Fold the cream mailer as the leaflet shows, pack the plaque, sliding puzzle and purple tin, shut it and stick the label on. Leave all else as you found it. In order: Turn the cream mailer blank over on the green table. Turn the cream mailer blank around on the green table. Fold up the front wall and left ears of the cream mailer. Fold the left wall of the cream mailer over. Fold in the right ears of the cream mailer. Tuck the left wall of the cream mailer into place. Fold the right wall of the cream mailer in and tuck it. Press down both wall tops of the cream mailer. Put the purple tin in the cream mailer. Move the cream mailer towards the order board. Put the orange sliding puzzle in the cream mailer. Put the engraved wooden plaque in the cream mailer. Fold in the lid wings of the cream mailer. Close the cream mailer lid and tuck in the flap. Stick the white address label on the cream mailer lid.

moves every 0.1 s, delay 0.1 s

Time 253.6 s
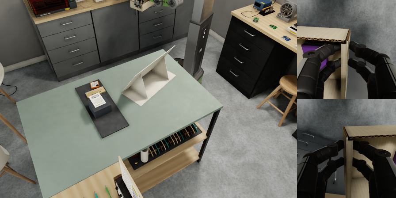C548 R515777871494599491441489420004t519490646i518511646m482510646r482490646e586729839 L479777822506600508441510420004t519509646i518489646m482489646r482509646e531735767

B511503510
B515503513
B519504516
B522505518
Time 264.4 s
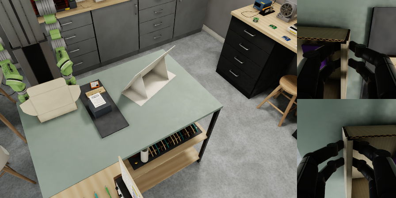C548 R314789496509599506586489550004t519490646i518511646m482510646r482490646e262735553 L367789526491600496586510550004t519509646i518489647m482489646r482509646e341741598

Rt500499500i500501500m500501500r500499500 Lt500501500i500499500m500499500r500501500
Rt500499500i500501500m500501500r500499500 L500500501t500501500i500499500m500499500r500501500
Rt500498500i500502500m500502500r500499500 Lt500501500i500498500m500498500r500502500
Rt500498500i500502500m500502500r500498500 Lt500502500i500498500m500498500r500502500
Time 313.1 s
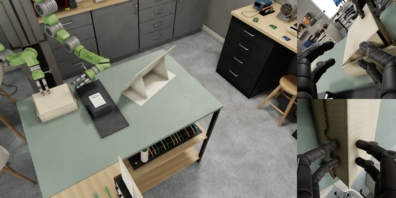C548 R332774514527583451541444428032t519476646i518524646m482524646r482477645e251752577 L380767524431516430456568559044t518530647i518470647m482470647r482530646e360746610

R497505504520500512500t500497500i500502500m500502500r500497500
R497506504519500512500t500497500i500502500m500502500r500496500
R496507504519500511500t500497500i500502500m500502500
R496507504516500509500m500502499
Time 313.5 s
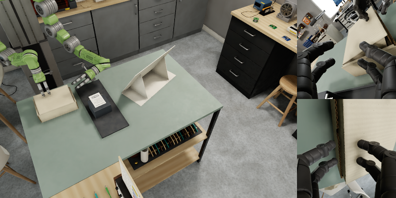C548 R331776516512597478547474416039t519473646i518528646m482527646r482474645e262743569 L381767524431516430456568559044t518530647i518470647m482470647r482530646e360746610

R497508503513500508500
R498508502510500506500i500500499m500501500
R498508501506500503500i500499499
R498506501503500501500m500500501
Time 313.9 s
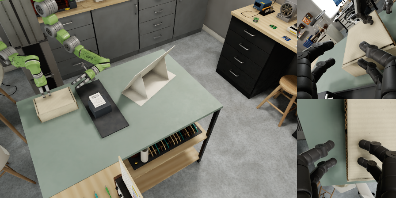C548 R329780518501600497549497413043t519471646i518530646m482529645r482472645e268736563 L381767524431516430456568559044t518530647i518470647m482470647r482530646e360746610

Rm500499500
R498494501
R499484501
R500476500i500500501m500500501r500499501
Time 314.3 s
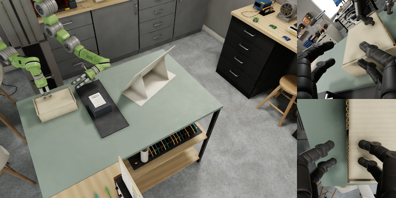C548 R329780518500600500549500413042t519471646i518529645m482529646r482472645e268735562 L381767524431516430456568559044t518530647i518470647m482470647r482530646e360746610

R499477500t500499501i500501501m500501501r500498501
R498485500t500498501m500502501r500498501
Ri500501501r500498501
hold
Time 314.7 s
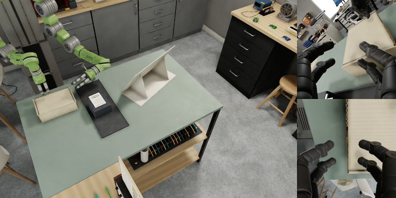C548 R329772518500600500549500413044t519470647i518530646m482530646r482471646e269730562 L381767524431516430456568559044t518530647i518470647m482470647r482530646e360746610

R499499500
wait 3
R498499501
hold
hold
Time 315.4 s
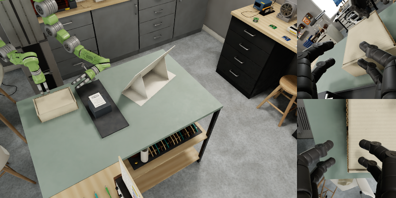C548 R329772518500600500549500413045t519470647i518531647m482531647r482469647e269730562 L381767524431516430456568559044t518530647i518470647m482470647r482530646e360746610

hold
R493496488503500494500t500505500i500495500m500495500r500505500 L508498503498500493500t500494500i500506500m500506500r500495500
R488493475507500487500 L519496505496500486500t500489500i500511500m500511500r500489500
R483491462512500480500t500505500i500495500m500495500r500505500 L529495507495500480500t500495499i500506499m500506499r500494499
R480491455514500476500t500505500i500495500m500495500r500505500 L534495509495500476500t500487495i500519494m500519494r500481494
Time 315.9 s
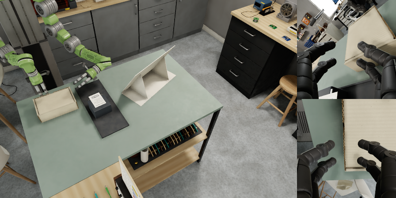C548 R327770513509600504549500413038t519473647i518527647m482527647r482473647e266730559 L385767525432520429463573557034t518525647i518474647m482475647r482526647e362745610

R478490451515500474500t500505500i500495500m500495500r500505500 L537495510494500474500t500497500i500503500m500503500r500497500
R478490451515500474500t500505500i500495500m500495500r500505500e484497462 L538495510494500473500t500494499i500507498m500507498r500493498
R478490451515501475500t500505500i500495500m500495500r500505500e485496457 L538495510494500473500t500487495i500517493m500517493r500483493e514494502
R479490453514501475500t500505500i500495500m500495500r500505500e492497473 L537495510494499474500t500502501i500497502m500496502r500503502e512495503
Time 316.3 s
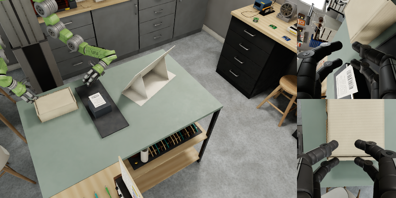C548 R320766494543587524549500413027t519479647i518522647m482522647r482478647e259729546 L401765528442536427492587549016t518517645i518484645m482485645r482516645e368743610

R482490459512501478500t500505500i500495500m500495500r500505500 L532494508495499478500
R485494469510500483500t500505500i500495500m500495500r500505500 L523497507496500483500
R492495483505500490500t500505500i500495500m500495500r500505500 L513497504498500490500
R497499496t500505500i500495500m500495500r500505500
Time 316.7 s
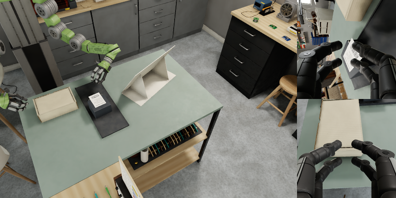C548 R313762477567564538549501413015t519485647i518516647m482516647r482484647e253725529 L415764531455546423520589542018t518518646i518483646m482483646r482517646e372741611

Rt500505500i500495500m500495500r500505500 Li500499500
Rt500505500i500494500m500495500r500505500
Rt500505500i500494500m500495500r500505500
Rt500504500i500494500m500495500r500505500
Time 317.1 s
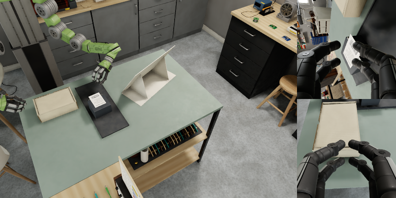C548 R312762476569561538548500413003t519492647i518510647m482511647r482489647e252725528 L416764531457547423522588541021t518519646i518482647m482481647r482519647e373741611

Rt500501500i500498500m500497500r500503500
R499500501t500508496i500488494m500489495r500511495
Rt500505498i500493497m500494498r500506498
Rt500507497i500490496m500491496r500508496
